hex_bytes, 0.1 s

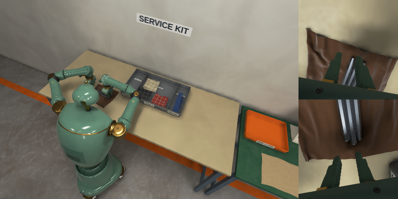R -287 1228 1000, 1 100 0, 42 -1 91, 28. L -463 1229 1084, -4 100 -7, 42 8 90, 26. Base. Camera 1287, 5 78 62, 100 -7 0

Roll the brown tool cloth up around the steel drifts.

7EE8F080380D8007E5BEB8018E37E67B880B800C2D800800800
